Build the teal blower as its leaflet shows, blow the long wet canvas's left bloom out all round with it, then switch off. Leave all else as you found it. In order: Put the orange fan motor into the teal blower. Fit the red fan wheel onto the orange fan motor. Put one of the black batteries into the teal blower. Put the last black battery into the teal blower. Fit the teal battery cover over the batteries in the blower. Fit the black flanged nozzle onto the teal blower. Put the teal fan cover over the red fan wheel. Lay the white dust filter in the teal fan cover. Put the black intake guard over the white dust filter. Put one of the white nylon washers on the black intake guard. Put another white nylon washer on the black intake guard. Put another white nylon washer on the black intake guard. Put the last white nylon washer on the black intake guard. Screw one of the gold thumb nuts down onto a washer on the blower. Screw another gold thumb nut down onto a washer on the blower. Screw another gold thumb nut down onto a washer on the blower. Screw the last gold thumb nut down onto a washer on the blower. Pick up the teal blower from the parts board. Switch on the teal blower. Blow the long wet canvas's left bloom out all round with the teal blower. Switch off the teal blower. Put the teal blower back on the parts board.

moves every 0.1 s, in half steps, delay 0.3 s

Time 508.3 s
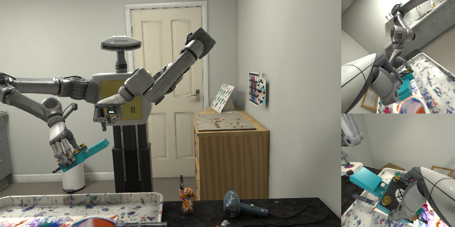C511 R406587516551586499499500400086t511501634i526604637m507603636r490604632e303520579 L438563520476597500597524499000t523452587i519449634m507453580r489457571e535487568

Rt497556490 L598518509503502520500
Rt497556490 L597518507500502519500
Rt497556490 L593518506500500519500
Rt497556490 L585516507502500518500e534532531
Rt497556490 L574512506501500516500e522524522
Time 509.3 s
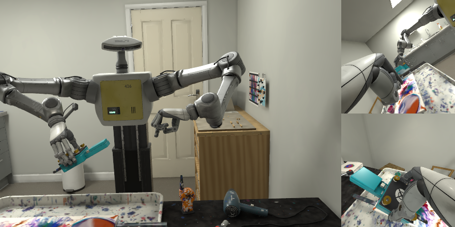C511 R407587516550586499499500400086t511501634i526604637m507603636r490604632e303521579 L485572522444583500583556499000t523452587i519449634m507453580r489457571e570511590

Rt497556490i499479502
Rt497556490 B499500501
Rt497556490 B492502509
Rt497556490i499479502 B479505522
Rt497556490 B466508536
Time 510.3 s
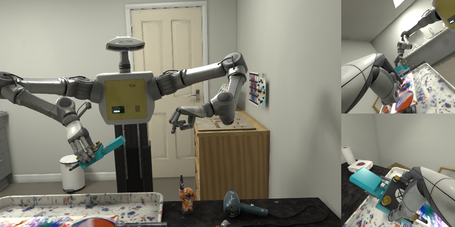C511 R428587530550586505511500401086t511501634i526604637m507603636r490604632e320520581 L508572547443582493581557509000t523452587i519449634m507453580r489457571e584511632

Rt497556490 B451510551
Rt497556490 B461509542
Rt497556490 B473506529
Rt497556490 B487503515
Rt497556490
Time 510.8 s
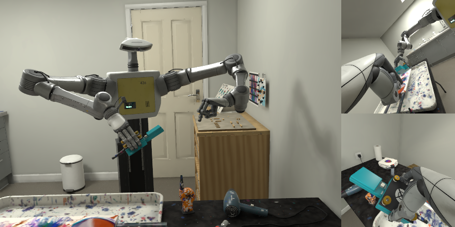C511 R462587562548586516532500405086t511501634i526604637m507603636r490604632e345521587 L536572596446582481577558526000t523452587i519449634m507453580r489457571e592512690

Rt497556490 B500501501
Rt497556490 B498502502
Rt497556490 B497502503
Rt497556490 B496503504
Rt497556490 B495504505
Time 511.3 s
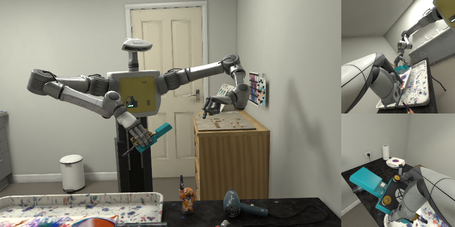C511 R467588567547586518536500407086t511501634i526604637m507603636r490604632e348521588 L540573603446582479576557530000t523452587i519449634m507453580r489457571e592512697

Rt497556490 B494504507
Rt498556490 B494504508
Rt498556490 B493505508
Rt498556490 B493505508
Rt498556490 B492505509
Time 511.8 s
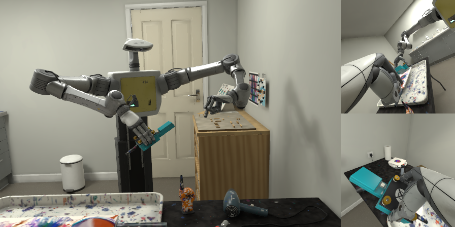C511 R471587572547586519537500407086t511501634i526604637m507603636r490604632e351521590 L543572610447582478576557531000t523452587i519449634m507453580r489457571e593512704

Rt498556490 B492506510
Rt498556490 B491506510
Rt498556490r499491501 B491506510
Rt498556490 B491506511
Rt498556490 B492506511
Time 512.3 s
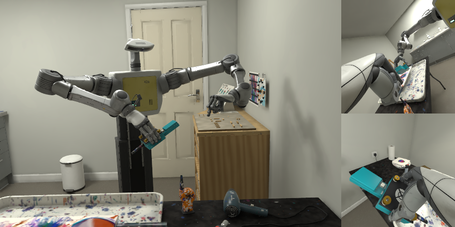C511 R477587578546586520541500409086t511501634i526604637m507603636r490604632e357521591 L548572618448582476575557534000t523452587i519449634m507453580r489457571e595511714

Rt498556490 B492506510
Rt498556490 B492506509
Rt498556490 B493505509
Rt498556490 B493505508
Rt498556490 B494505507
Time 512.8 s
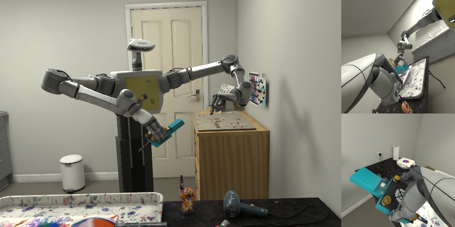C511 R484587585545586522544500410086t511501634i526604637m507603636r490604632e363521594 L553572628449582474573557536000t523452587i519449634m507453580r489457571e596512726

Rt498556490i498479502 B495504506
Rt498556490r500491501 B495503506
Rt498556490 B496503505
Rt498556490 B497502504
Rt498556490 B498501502
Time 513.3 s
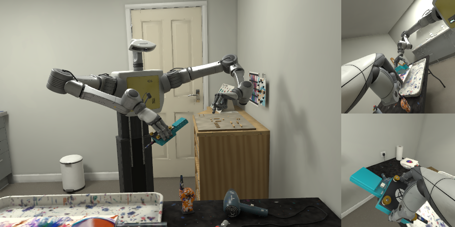C511 R489587591545586523547500412086t511501634i526604637m507603636r489604632e368521596 L557572636449582473572558539000t523452587i519449634m507453580r489457571e597512735

Rt498556490
Rt498556490 B499501501
Rt498556490 B499501502
Rt498556490 B498502503
Rt498556490 B496503504
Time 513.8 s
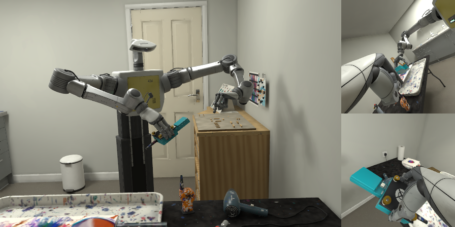C511 R490587593544586524548500412086t511501634i526604637m507603636r489604632e370521597 L558572639450582472572558539000t523452587i519449634m507453580r489457571e597512739

Rt498556490 B495503506
Rt498556490 B494504507
Rt498556490 B493505508
Rt498556490 B492505509
Rt498556490 B492505510
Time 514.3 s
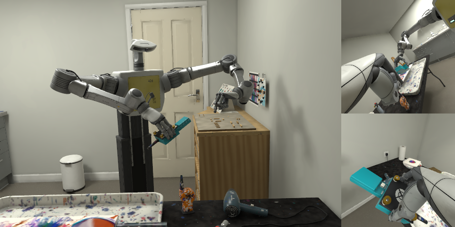C511 R493587596544586525549500413086t511501634i526604637m507603636r489604632e373521598 L560572643450582471571557541000t523452587i519449634m507453580r489457571e597511745

Rt497556490 B492506510
Rt497556490 B492506510
Rt497556490 B492506510
Rt497556490 B492506509
Rt497556490 B493505508
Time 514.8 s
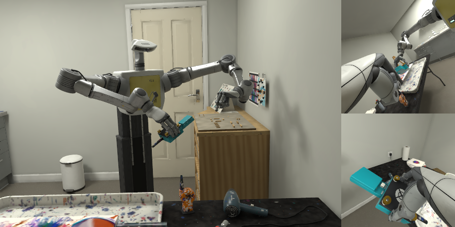C511 R498587603543586526552500415086t511501634i526604637m507603636r489604632e377521601 L563572651451582470570557543000t523452587i519449634m507453580r489457571e597512753

Rt497556490 B494504508
Rt497556490 B495504507
Rt497556490 B495504505
Rt497556490 B496502504
Rt497556490
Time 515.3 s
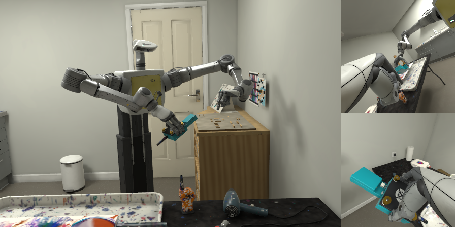C511 R503587610542586527555500416086t511501634i526604637m507603636r489604632e382521603 L567572661452582468568558545000t523452587i519449634m507453580r489457571e597512763

Rt497556490
Rt497556490 B499501501
Rt497556490 B498502503
Rt497556490 B497503504
Rt497556490 B496503505
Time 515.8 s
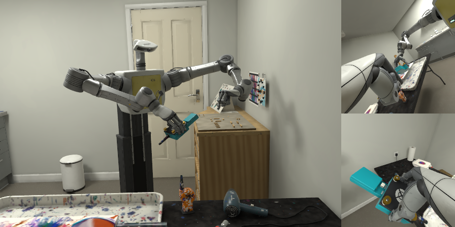C511 R505587612542586528556500417086t511501634i526604637m507603636r489604632e384521605 L567572664453582467568558546000t523452587i519449634m507453580r489457571e597512767

Rt497556490r501491500 B494504506
Rt497556490 B493505508
Rt497556490 B493505509
Rt497556490 B493505509
Rt497556490r500490501 B492506509
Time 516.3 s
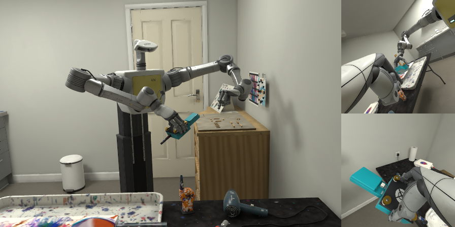C511 R507587616541586529557500418086t511501634i526604637m507603636r490603632e386521606 L569572669453582467567557547000t523452587i519449634m507453580r489457571e597511772

Rt497556490 B491506510
Rt497556490 B492506510
Rt497556490 B492506510
Rt497556490 B493505509
Rt497556490 B493505508
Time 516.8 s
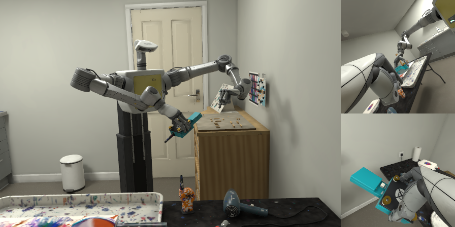C511 R512588623540586530560500420086t511501634i526604637m507603636r490603632e392521609 L572572678454582465565557550000t523452587i519449634m507453580r489457571e596512783

Rt497556490 B494504507
Rt497556490 B495503506
Rt497556490 B497502504
Rt497556490 B498502503
Rt497556490
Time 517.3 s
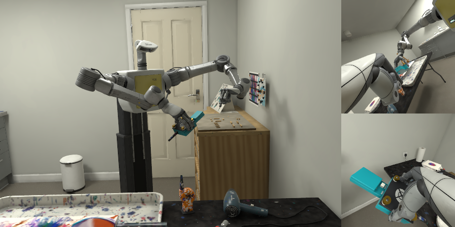C511 R516587630539586531563500422086t511501634i526604637m507603636r490603632e396521613 L574572687456582463563558552000t523452587i519449634m507453580r489457571e595512793

Rt497556490 B499501501
Rt497556490 B498502502
Rt497556490 B496503505
Rt497556490 B494504507
Rt497556490 B493505508
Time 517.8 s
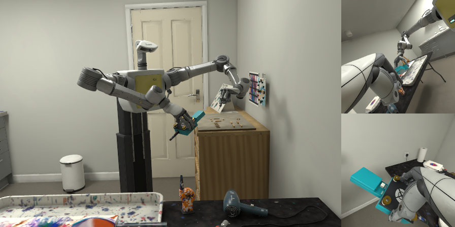C511 R517587632539586532564500423086t511501634i526604637m507603636r490603632e398521614 L575572690456582463563557552000t523452587i519449634m507453580r489457571e594512796

Rt497556490 B492505509
Rt497556490 B492505509
Rt497556490 B493505509
Rt497556490 B494505508
Rt497556490 B495504506
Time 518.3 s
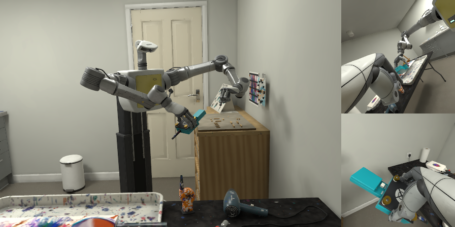C511 R520587639538586533566500425086t511501634i526604637m507603636r490603632e401521616 L576572698457582462562557554000t523452587i519449634m507453580r489457571e593511804

Rt497556490 B496502504
Rt497556490
Rt497556490 B499501501
Rt497556490 B499502502
Rt497556490 B499503503
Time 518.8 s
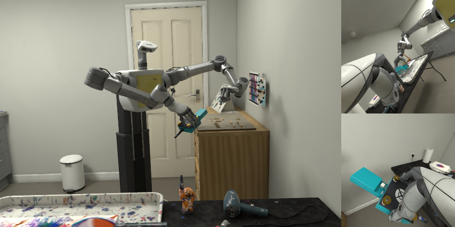C511 R523587645537586534568500426086t511501634i526604637m507603636r490603632e405521619 L578572705458582461560558555000t523452587i519449634m507453580r489457571e591512811

Rt497556490 B498504505
Rt497556490 B497505507
Rt497556490 B496506508
Rt497556490 B495508508
Rt497556490 B495508509
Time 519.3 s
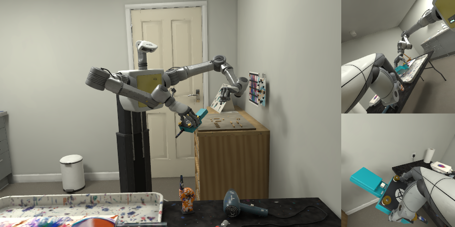C511 R525587647537586535569500427086t511501634i526604637m507603636r490603632e408521621 L579572708459582460559557556000t523452587i519449634m507453580r489457571e591512816

Rt497556490 B495508510
Rt497556490 B495508511
Rt497556490 B494509511
Rt497556490i499479502 B495509510
Rt497556490 B495508510
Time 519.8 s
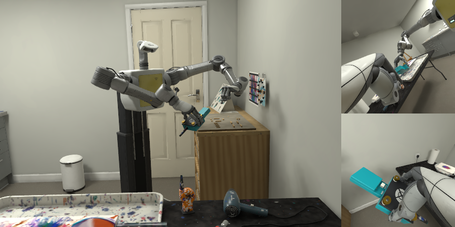C511 R530587654536586536571500429086t511501634i526604637m507603636r490603632e413521624 L582572717460582459558557558000t523452587i519449634m507453580r489457571e591512824

Rt497556490 B495507509
Rt497556490 B495507508
Rt497556490 B497506507
Rt497556490 B497505506
Rt497556490 B498504505
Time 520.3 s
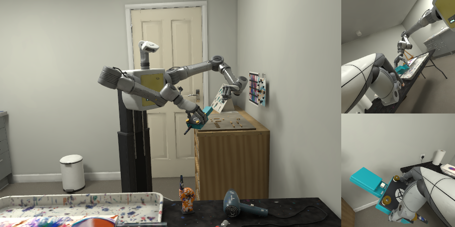C511 R536587663534586537573500432086t511501634i526604637m507603636r490603632e420521628 L585572728461582457555558560000t523452587i519449634m507453580r489457571e590512835

Rt497556490 B498503503
Rt497556490
Rt497556490 B500500501
Rt497556490 B500501502
Rt497556490 B498503503
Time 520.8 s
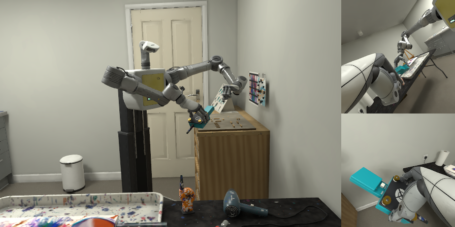C511 R539587668534586538575500434086t511501634i526604637m507603636r490603632e424521630 L587572734462582457554558561000t523452587i519449634m507453580r489457571e590512841

Rt497556490 B497504505
Rt497556490 B497505507
Rt497556490 B496506508
Rt497556490 B495508508
Rt497556490 B495508509
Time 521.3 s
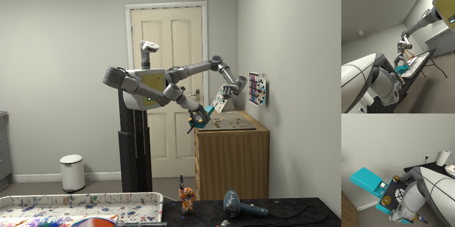C511 R540588669533586538575500434086t511501634i526604637m507603636r490603632e425521631 L587572736463582456553557562000t523452587i519449634m507453580r489457571e589512843

Rt497556490 B495508510
Rt497556490 B495508511
Rt497556490 B495509511
Rt497556490 B495509510
Rt497556490 B495508510
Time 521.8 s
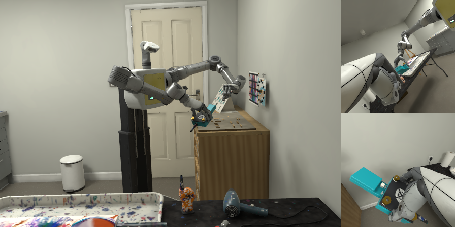C511 R545587678532586539578500437086t511501634i526604637m507603636r490603632e431521635 L590572746464582455551557564000t523452587i519449634m507453580r489457571e588512853

Rt497556490 B495508509
Rt497556490 B495507509
Rt497556490 B496506508
Rt497556490 B497505506
Rt497556490 B498504505
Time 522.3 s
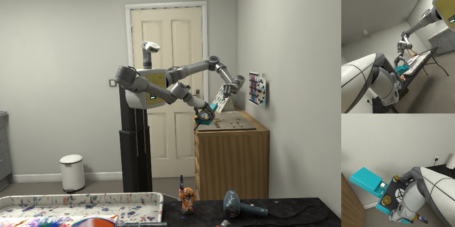C511 R550587688530586540580500440086t511501634i526604637m507603636r490603632e439521641 L592572758466582454549558566000t523452587i519449634m507453580r489457571e586512866

Rt497556490 B498503504
Rt497556490
Rt497556490
Rt497556490 B499501501
Rt497556490 B498503503
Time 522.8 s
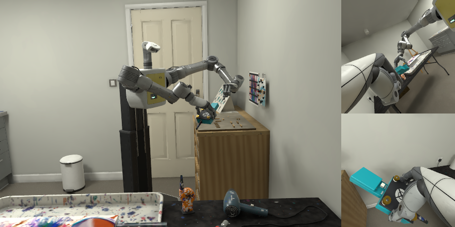C511 R553587693529586541581500442086t511501634i526604637m507603636r490603632e442521643 L593572763467582453547558567000t523452587i519449634m507453580r489457571e585512870

Rt497556490 B498504505
Rt497556490 B497505506
Rt497556490 B496506507
Rt497556490 B496507508
Rt497556490 B496507509
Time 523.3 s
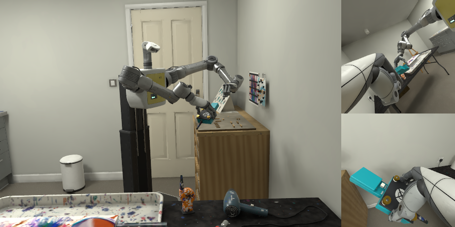C511 R554587695529586541582500443086t511501634i526604637m507603636r490603632e444521645 L594572766468582453547557567000t523452587i519449634m507453580r489457571e584511874

Rt497556490 B495508510
Rt497556490 B494509510
Rt497556490 B494509510
Rt497556490 B495508511
Rt497556490 B495508511
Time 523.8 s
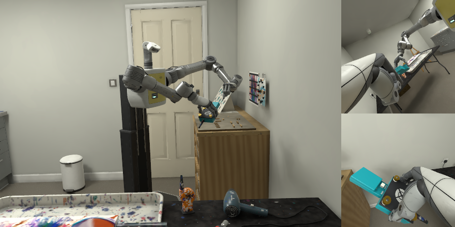C511 R557587703528586542584500445086t511501634i526604637m507603636r490603632e449521649 L595572775469582452544557569000t523452587i519449634m507453580r489457571e582512881

Rt497556490 B495508509
Rt497556490 B496507508
Rt497556490 B496506508
Rt497556490 B497506507
Rt497556490 B497505505
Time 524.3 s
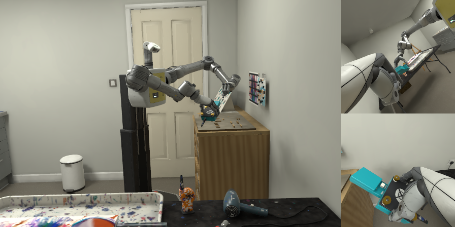C511 R561587713526586543586500449086t511501634i526604637m507603636r490603632e456521656 L596572787471582450542558570000t523452587i519449634m507453580r489457571e578512894

Rt497556490 B498503504
Rt497556490
Rt497556490
Rt497556490i498479502 B499501501
Rt497556490 B498503504
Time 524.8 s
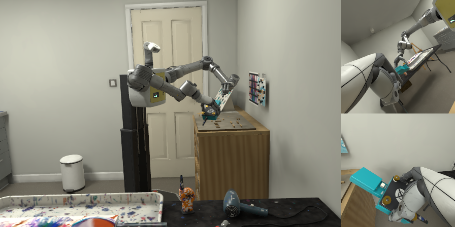C511 R563587719525586544587500451086t511501634i526604637m507603636r490603632e458521658 L596572793472582450540558571000t523452587i519449634m507453580r489457571e577512898

Rt497556490 B497505506
Rt497556490 B496506507
Rt497556490 B496507508
Rt497556490 B496508509
Rt497556490 B495508510
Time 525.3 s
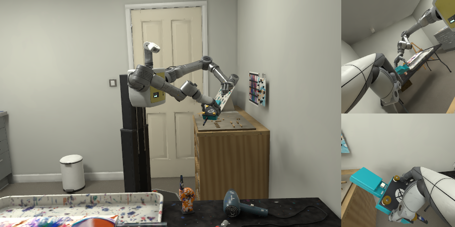C511 R564587721525586544588500452086t511501634i526604637m507603636r490603632e460521660 L596572795473582450539557572000t523452587i519449634m507453580r489457571e576512901

Rt497556490 B494508510
Rt497556490 B495508510
Rt497556490 B496508509
Rt497556490 B496507508
Rt497556490 B496505506
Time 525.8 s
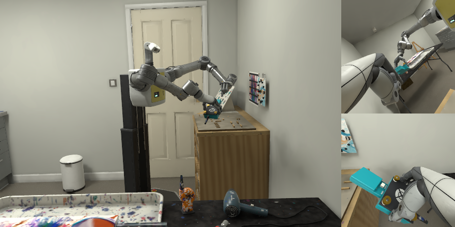C511 R567587731523586545589500455086t511501634i526604637m507603636r490603632e466521666 L597572807475582448536557573000t523452587i519449634m507453580r489457571e571512913

Rt497556490 B498503505
Rt497556490 B499502503
Rt497556490
Rt497556490
Rt497556490 B500501501
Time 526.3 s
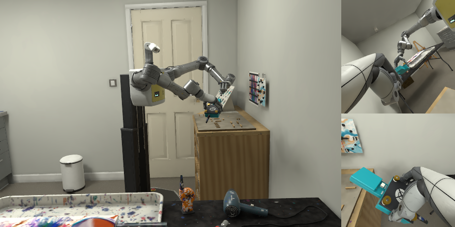C511 R569587738522586545590500457086t511501634i526604637m507603636r490603632e469521670 L597572814476582448535558574000t523452587i519449634m507453580r489457571e569512918

Rt497556490 B500502502
Rt497556490 B500503503
Rt497556490 B499504503
Rt497556490 B499505504
Rt497556490 B499505505
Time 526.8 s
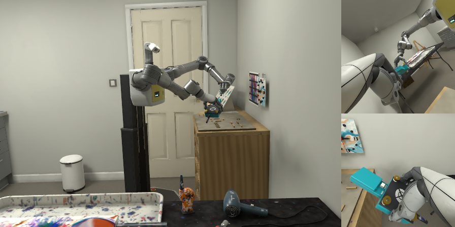C511 R570587739522586546591500458086t511501634i526604637m507603636r490603632e470521671 L597572815476582448534557574000t523452587i519449634m507453580r489457571e569512920

Rt497556490 B499505506
Rt497556490 B499506506
Rt497556490 B499507506
Rt497556490 B499507507
Rt497556490 B499508508
